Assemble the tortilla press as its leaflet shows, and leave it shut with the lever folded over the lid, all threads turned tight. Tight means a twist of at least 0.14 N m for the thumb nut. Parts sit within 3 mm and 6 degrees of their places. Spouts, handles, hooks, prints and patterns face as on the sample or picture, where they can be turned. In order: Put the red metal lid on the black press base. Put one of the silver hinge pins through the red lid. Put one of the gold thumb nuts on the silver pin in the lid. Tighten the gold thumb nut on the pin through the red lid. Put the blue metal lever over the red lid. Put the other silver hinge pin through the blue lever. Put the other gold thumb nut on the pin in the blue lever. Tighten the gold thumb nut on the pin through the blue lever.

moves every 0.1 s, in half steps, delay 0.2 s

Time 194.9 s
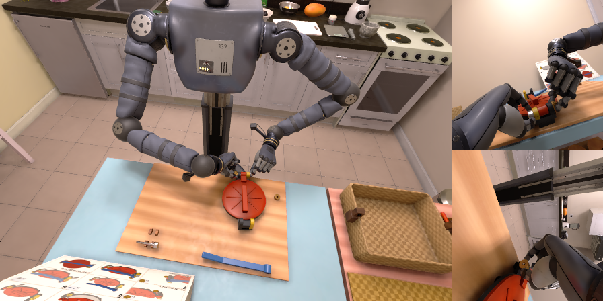C550 R520682369564576492502509600006t513533623i516561625m506545563r490543556l478542550e423640385 L537682370450562440500570571006t515468624i516439625m506455563r490457556l478458551e624622425

R498502501t499500500i500499500 Lt499500500i500501500
Rt500499500i500501500 Lt500501500i500498500
R498502501497500500500t500498500i500502500 L502500499503500500500t500502500i500497500
R499502506470500500500t501498500i500503500 L502498496523500500500t500502500i500497500
R500504510438500502500 L501496492544500499500
R499506511420500501500t501498500 L500494493556500497500
R500506510414500500500t503498501i499498500m500499511r500497510l501497509 L500496493560500499500t499496500i499503500m500501511r500503510l501502509
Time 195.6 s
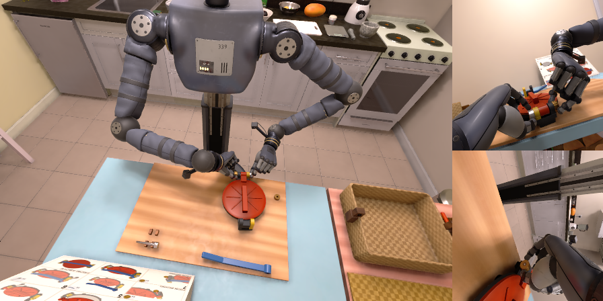C550 R519683370564575480501525597012t512529623i516565625m506545563r490543556l478542550e421640386 L538682369450568447500561579011t516471624i516435625m506455563r490457556l478458551e626620424

R502504509417500501500i500496500e480510523 L500496493558502501500t500495499i500504499
R502504506424500500500i500496500e489520531 L500496493553502500500t501483495i502516495m500500507r500501506l501501505
R500502503449500499500t501509498i501493498l500500502 L501496494536500500500t503473489i504525489m500500498r500499498l500499498
R500500497t501509498m500500499r500501499l500501499 Lt504471488i505526488r500500497
R501498492518500501500t501509498i501492497m500500498r500501498l500501498e504496492 L500500503486500501500t504470487i502526487m500500497r500500497
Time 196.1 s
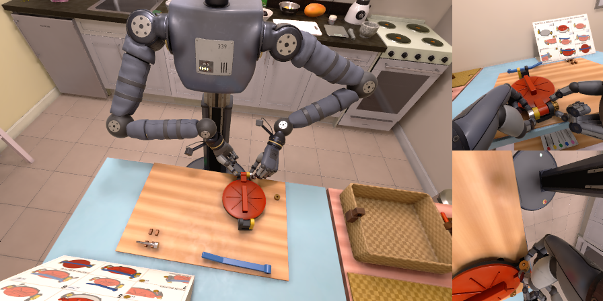C550 R520683371564543436501583556012t515527624i515564625m506544573r490540565l479539559e414643392 L537682369450586488502515599006t514469624i516439625m507456572r490460564l479460558e630608419

R501496492551500501500t501508498i501492498m500500497r500500497 L498500507460500500500t504467485i501529485m500500497r500500497l501499498
R500494490570500499500t501509498i501491498m500500497r500500498l500500498e510476464 L502502509446500499500t505469486i504526487m500500497l501499498
R499496488578500500500t502510498i501490498r500500498e519480465 L502504509439500499500t504472488i503525488m500500497r500499497l500500498
R500496487586500500500t503511498i501490497e530486470 L500504507436500502500t503475490i503523490m500500497r500499497l500500498
R502498486588500500500t506512497i502489496m500500499l501500499e542494476 L500504507433500501500t502478492i504522491m500500497l500500498
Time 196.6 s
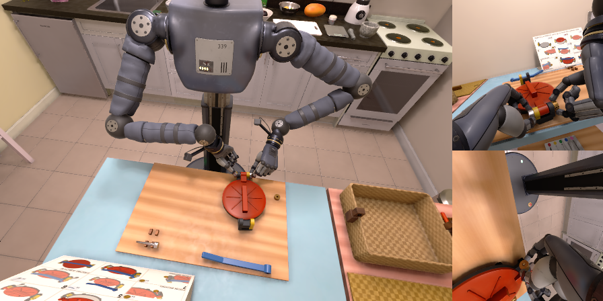C550 R519682370564562453501560580007t513531623i516562625m507544570r490541563l478540557e415641390 L538682369450579465501541591004t516467623i516439625m507456567r490459559l479459554e629612423

R502498486583500499500t505510498i501491497 L499504506436500502500t500485495i501517493
R502498493553500497500t502503499i500497499l500501500 L495502504458502502500t498495499i496507498m500500501r500500501l500500501
R502500499519500498500t501498501i499500500m500500501l499500501 Lt498501500i498500499m500500502
R502502506479500499500t501496501i500501500 L496498495503500500500t499503500i499498499
R503504508447500500500t501495501i500502500 L498498494513500500500t500503500
